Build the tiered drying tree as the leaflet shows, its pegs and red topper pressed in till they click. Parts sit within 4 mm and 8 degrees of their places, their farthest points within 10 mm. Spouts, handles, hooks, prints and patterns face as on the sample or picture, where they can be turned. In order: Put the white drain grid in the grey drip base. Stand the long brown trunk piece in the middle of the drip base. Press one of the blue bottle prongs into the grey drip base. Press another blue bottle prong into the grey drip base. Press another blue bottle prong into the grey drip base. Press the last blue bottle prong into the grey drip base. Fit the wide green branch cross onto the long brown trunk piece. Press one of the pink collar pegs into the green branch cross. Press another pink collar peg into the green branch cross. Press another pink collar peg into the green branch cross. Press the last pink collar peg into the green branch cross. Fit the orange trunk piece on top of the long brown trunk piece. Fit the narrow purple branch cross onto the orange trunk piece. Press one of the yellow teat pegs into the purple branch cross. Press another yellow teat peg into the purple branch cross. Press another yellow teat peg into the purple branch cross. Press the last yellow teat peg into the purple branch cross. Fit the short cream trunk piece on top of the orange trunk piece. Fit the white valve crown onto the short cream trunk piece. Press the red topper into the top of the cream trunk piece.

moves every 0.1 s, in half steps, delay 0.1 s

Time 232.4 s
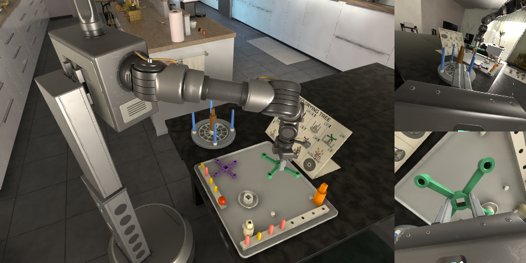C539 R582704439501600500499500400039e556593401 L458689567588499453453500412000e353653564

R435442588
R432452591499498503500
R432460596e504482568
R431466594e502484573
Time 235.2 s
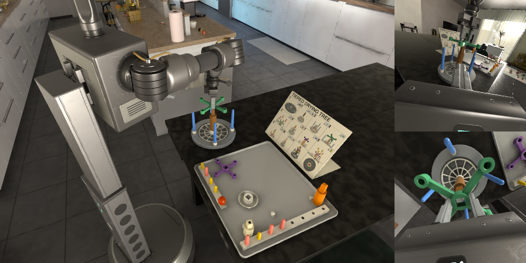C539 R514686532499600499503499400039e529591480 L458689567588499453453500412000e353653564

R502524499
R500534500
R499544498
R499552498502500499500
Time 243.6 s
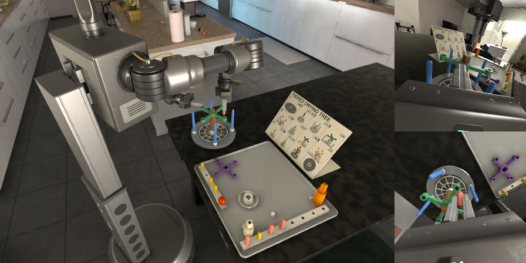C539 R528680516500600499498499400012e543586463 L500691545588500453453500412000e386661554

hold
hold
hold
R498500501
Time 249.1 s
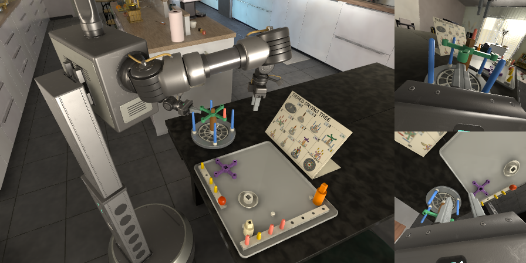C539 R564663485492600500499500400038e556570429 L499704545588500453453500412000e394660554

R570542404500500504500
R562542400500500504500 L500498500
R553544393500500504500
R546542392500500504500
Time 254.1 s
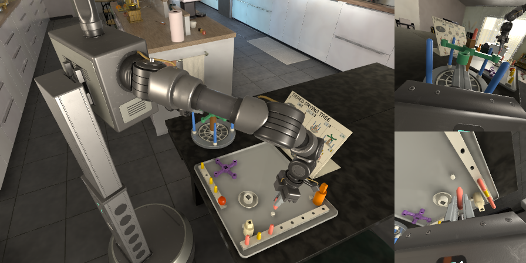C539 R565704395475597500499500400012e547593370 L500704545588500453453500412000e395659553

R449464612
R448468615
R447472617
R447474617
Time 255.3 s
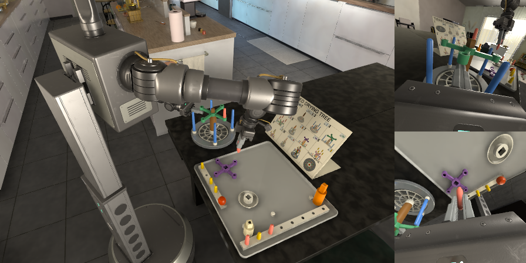C539 R537689457474597500499500400012e556593401 L500704545588500453453500412000e395660553

R448474615e499496607
R448474615
R446474616
R446474616
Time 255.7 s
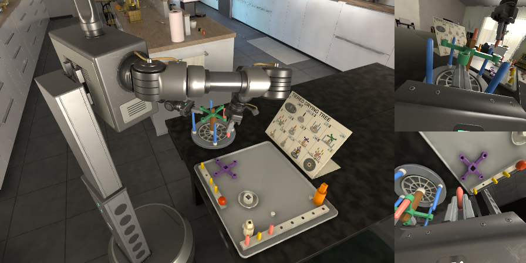C539 R528684479474597500499500400012e557592422 L500704545588500453453500412000e394660553

R448474615
R448474615
R448472615
R446472616
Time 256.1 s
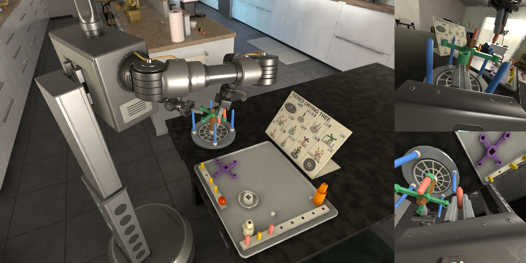C539 R517679504474597500499500400012e550591449 L500704545588500453453500412000e395660553

R448474615
R447476617e436480607
R447482617
R446490616
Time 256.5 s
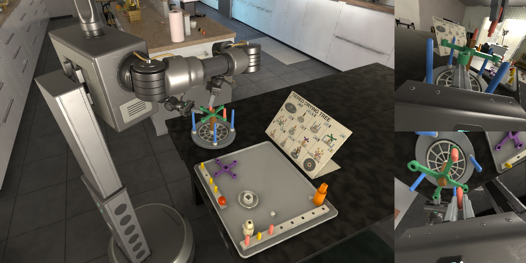C539 R507674526474597500499500400012e538588469 L500704545588500453453500412000e395659553

R450506610
R456522596
R469538567
R485544537
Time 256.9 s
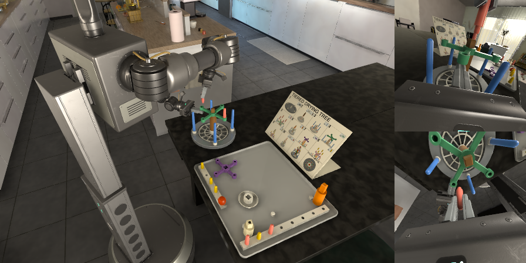C539 R498677544474597500499499400012e522590486 L500704545588500453453500412000e395659553

R496532512
R501516502
hold
hold
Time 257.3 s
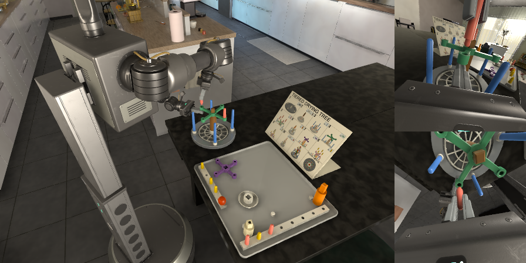C539 R498681546474597500499500400012e519593488 L500704545588500453453500412000e395659553

hold
R500508500 L500496500
R500518500 L499492498
R499524498 L501490497
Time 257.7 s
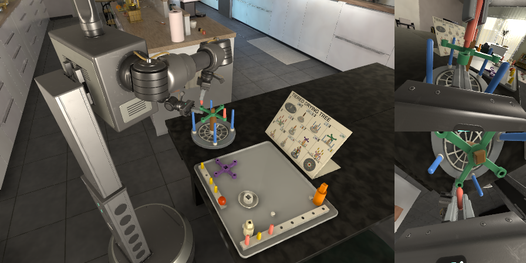C539 R498683546474597500499500400012e518594488 L500703545588500453453500412000e394660553

R500524500 L499492498
R500520500 L499494498499500498500
R500518500 L497494499
R500518500 L500492500498500496500
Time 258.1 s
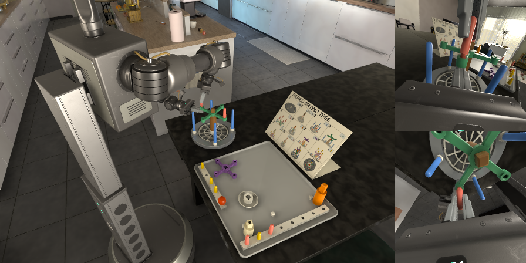C539 R498687546474597500499500400012e517596489 L500702544588500453453500412000e393660553

R500522500 L500490500498500496500
R499526498 L502486499498500494500
R501530497 L502482499498500494500
R501534497 L502476499497500493500
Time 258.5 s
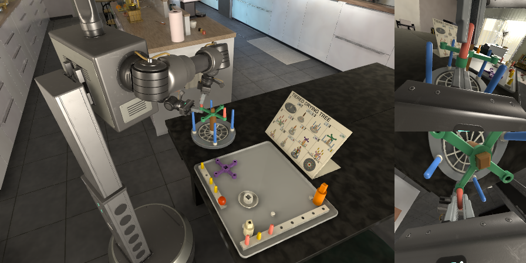C539 R498688546473596500499500400012e516597489 L500702544588499453453499412000e393660553

R501538497 L502472499496500491500
R503540497
R504538498 L504470500498502490500
R506528498 L506476500500502494500
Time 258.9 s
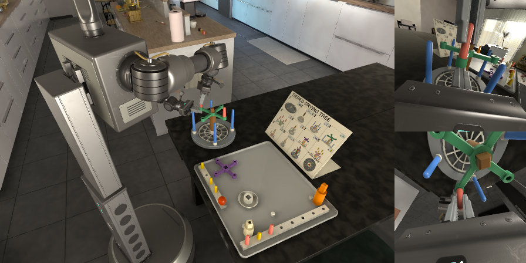C539 R497689546472596499499499400012e515598490 L499702544589499454454499411000e393660553

R505516496 L504484500500502496500
R503508497 L504490500501502497500
R503502497 L504494498502502499500
R501502497 L502496499
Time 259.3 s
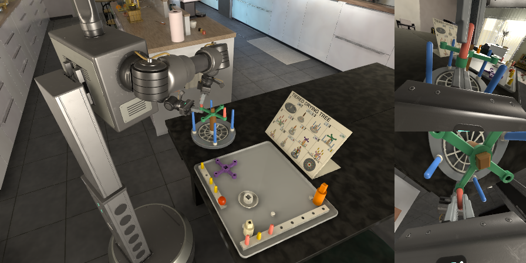C539 R498688546474596500499500400012e516598489 L500702544588500453453500412000e393660553

hold
hold
hold
R499502498 L499504498
R499500498500500500527 L499510498500500500500
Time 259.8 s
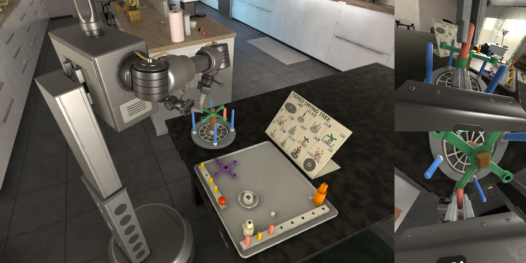C539 R498688546474597500499500400012e516597489 L500702544588500453453500412000e393660553

L499512498
L500508500
hold
hold
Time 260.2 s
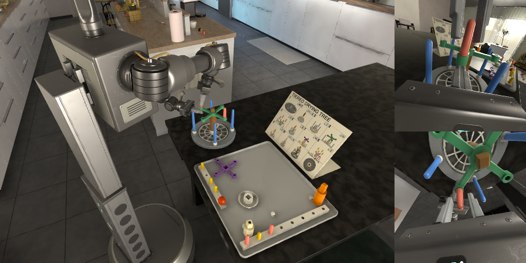C539 R498688546474597500499500400039e517597489 L500703544588500453453500412000e394660553

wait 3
R502476499 L480500508
R501450497 L459500517
R505418491 L439496519500494500500
R506400484e540432477 L431492505500488500500
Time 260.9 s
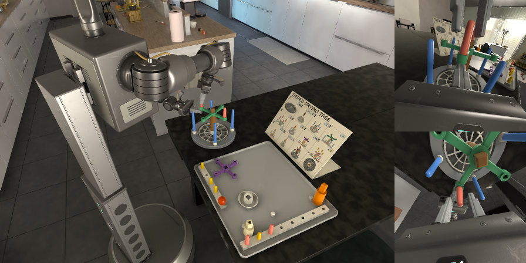C539 R498684546474597500499500400039e518595488 L497703546588500453453500412000e391660554

R516396470e550416468 L436486486500480500500
R521406457499500498500e550420460 L449482465500474500500
R529426440e558434448 L465480452500472500500
R537444428499500498500e560442436 L473482446500470500500
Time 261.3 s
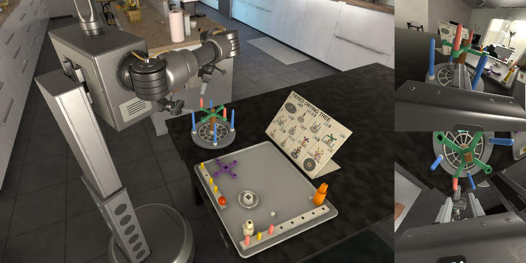C539 R500666541475597501499500400039e527581482 L486701545593500463463500407000e371666546

R547462415499500498500e565452423 L480480446501470497500
R553478404498500496500 L482482442499470498500
R554494395498500496500 L485480443499472498500
R557508392500500496500 L488482440500472500500
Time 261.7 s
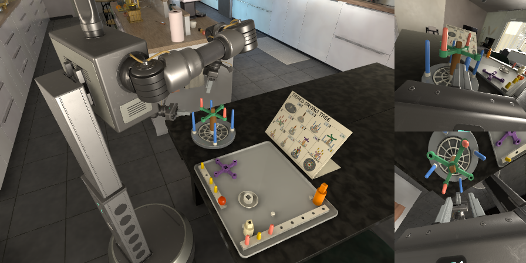C539 R510657524477597500498500400039e542572464 L481697533599500484484500401000e355673522

R558520389500500496500 L493482442500472500500
R559528391500500494500 L500482444500470500500
R557534392498500494500 L512482445499470498500
R555536393498500494500 L522482450500472500500
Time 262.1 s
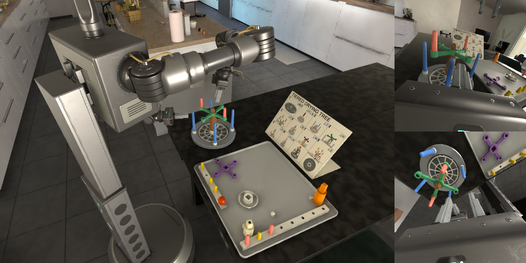C539 R519660506480598501498501400039e550573450 L479694524600500500500500400000e352674507

R552536392498500496500e530512401 L542484461500474500500
R550536390500500496500e523508399 L560486473500478500500
R549536389500500496500e519510395 L576490486500484500500
R549536389500500494500 L580494499500492500500
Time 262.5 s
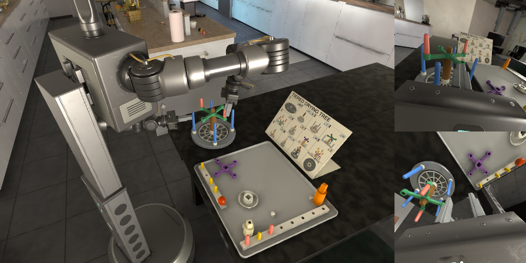C539 R529667485483599500498500400039e556576431 L486691516599500517517500401000e359673489

R547536389 L571498509500496500500
R543536391498500494500 L555500512
R541536390500500494500 L532500508
R537536385
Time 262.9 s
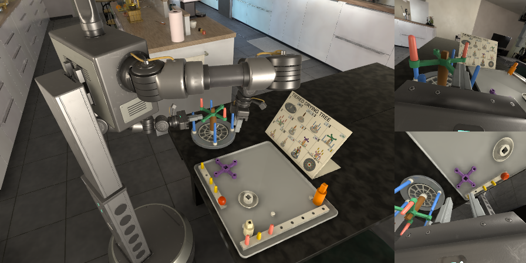C539 R538674464486599500498500400039e558579410 L500691516598500521521500402000e372674487

R537536385500500496500
R534534384500500494500
R534536384
R532536385500500494500
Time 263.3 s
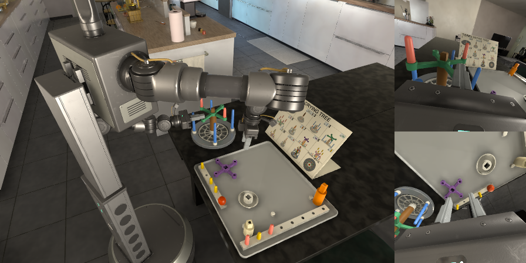C539 R546682440490600500498500400039e554584384 L502690517598500521521500402000e374674488

R531536383
R529534382500500494500
R527534383
R525534383500500494500
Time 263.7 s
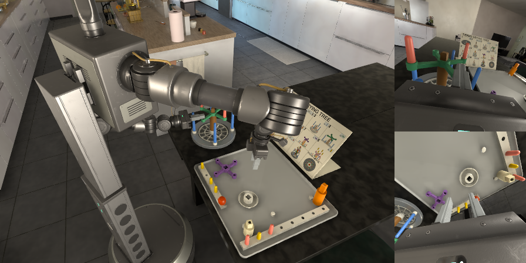C539 R551689418493600500499500400039e545586366 L502691517598500521521500402000e374674488

R525536383500500494500
R527536383500500494500
R525536383500500494500
R525540383
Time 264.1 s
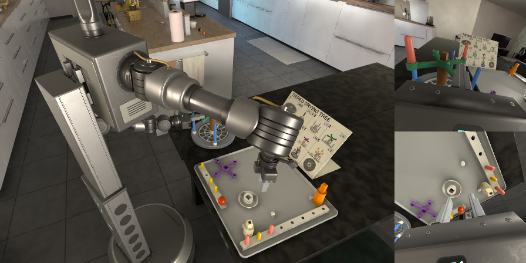C539 R556695398496600500499500400039e539586355 L502691517598500521521500402000e374674488

R524546390500500494500
R522554402
R516554430
R510548461499500498500
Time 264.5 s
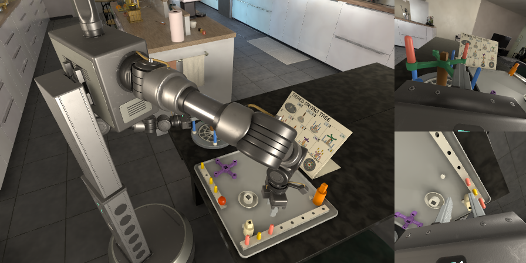C539 R560703377499600500499500400039e533586349 L501690517598500521521500402000e374674488

R504530488
hold
hold
hold
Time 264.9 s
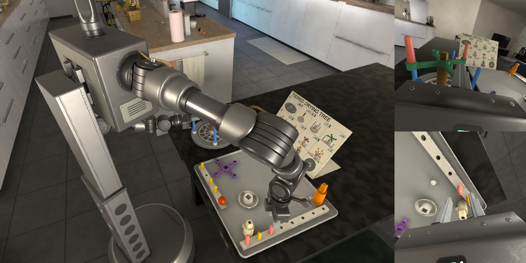C539 R561710372500600500499500400039e535588351 L502691517598500521521500402000e374674488

hold
R501522502
R501544502
R500564500500500500500
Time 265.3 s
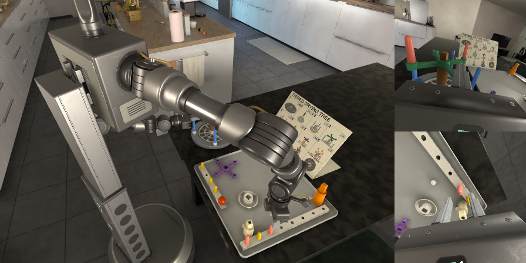C539 R561712372500600500499500400039e537590353 L501690517598500521521500402000e374674488

R500566500
R500556500e511540526
R498540501e504532516
R497522499
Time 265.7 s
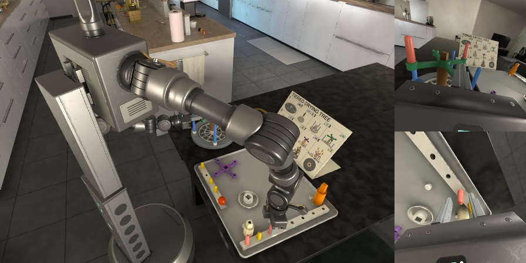C539 R561724373500600500499500400039e540597359 L502691517598500521521500402000e374674488

hold
hold
R500498500500500500461
hold
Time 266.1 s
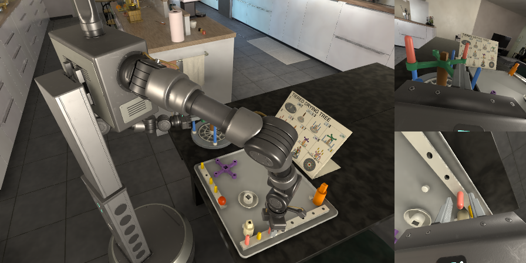C539 R561725372500600500499500400039e540598360 L502691517598500521521500402000e374674488

hold
hold
hold
hold
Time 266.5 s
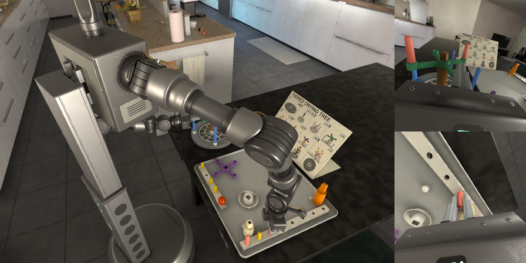C539 R561725372500600500499500400013e540598360 L502691517598500521521500402000e374674488

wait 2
R498476501
R500452504
R499428524
R497422549
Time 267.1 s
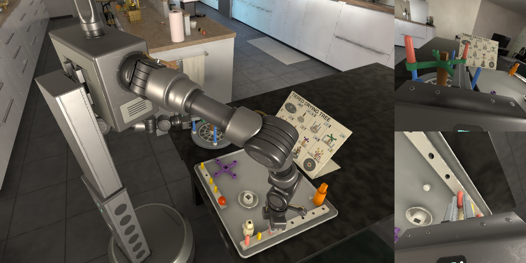C539 R561720373500600500498500400012e538593355 L502691517598500521521500402000e374674488

R494426578
R494434600
R496448614
R495456619
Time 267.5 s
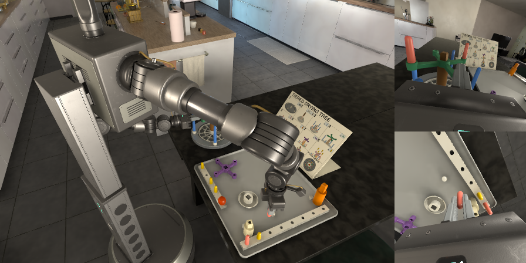C539 R560708385500600500499500400012e537590354 L501690517598500521521500402000e374674488

R493464624
R492468622e541510567
R492472622e545508581
R493474624e544504586
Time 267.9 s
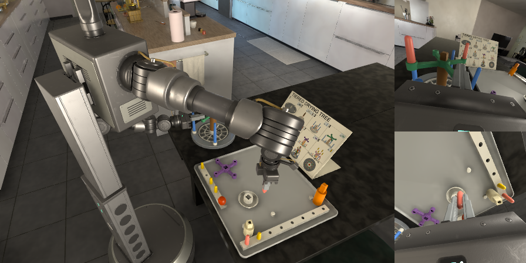C539 R559700408500600500499500400012e544591364 L502691517598500521521500402000e374674488

R490474626
R489474624
R486472623
R484474624
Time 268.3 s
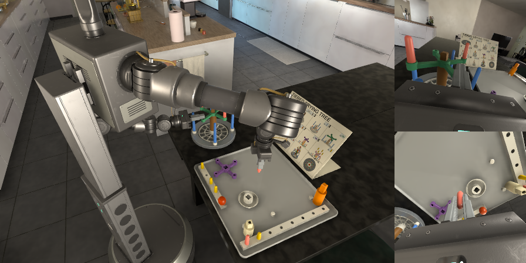C539 R558695434500600500499500400012e553593385 L502691517598500521521500402000e374674488

R482474622
R480474623
R477474622e513492614
R475474621
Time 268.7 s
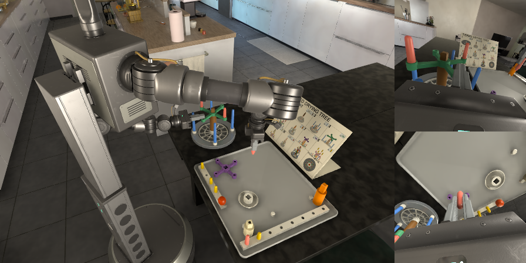C539 R554690457500600500498500400012e557593406 L502691517598500521521500402000e374674488

R475472621
R472472620
R470472621e487486614
R465474619e479474617
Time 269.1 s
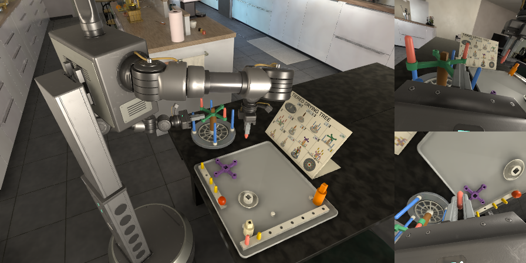C539 R550685480500600500498500400012e556591428 L502691517598500521521500402000e374674488

R463474619e472470620
R463472619e465472619
R460474618501500502500e458470617
R460472616e451472611
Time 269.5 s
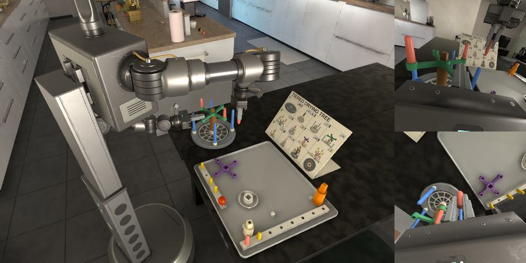C539 R543680502500600500498500400012e550586450 L501691517598500521521500402000e374674488

R460472616e443480608
R458478617e434492608
R458484617e424496610
R460490616
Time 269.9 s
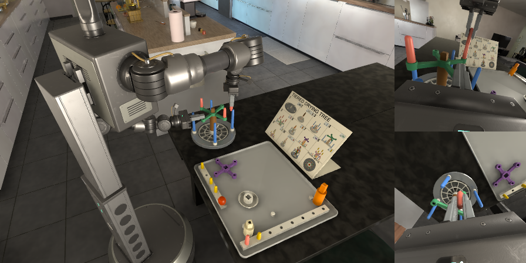C539 R536676522499600500498500400012e541583466 L502691517598500521521500402000e374674488

R462506611
R465524597
R476540566
R489542537
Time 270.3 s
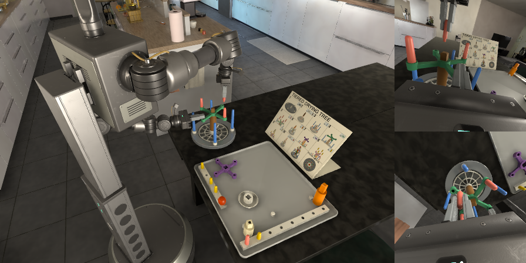C539 R528677544498600500499500400012e519588489 L501691517598500521521500402000e374674488

R498532512
R503514501
hold
hold
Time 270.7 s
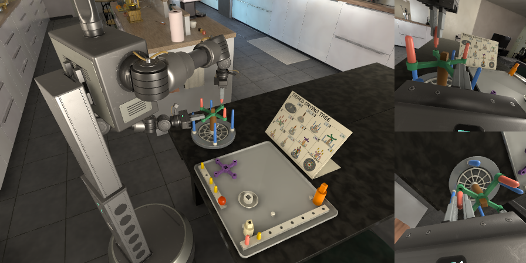C539 R528682547499600500499500400012e515591491 L502691517598500521521500402000e374674488

hold
R499508503 L500504500
R501516502499500503500 L500508500
R500524500 L502508499
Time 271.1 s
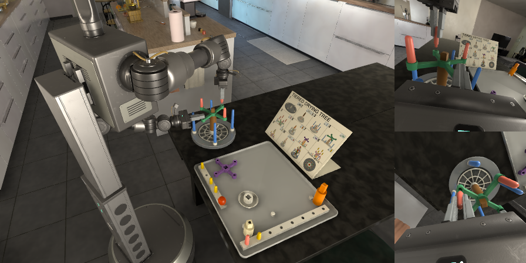C539 R528682547499600500498500400012e515591491 L501691517598500521521500402000e374674488

R500524500 L500506500
R498522501 L500506500
R500518500 L500506500499500503500
R500520500 L500510500498500505500
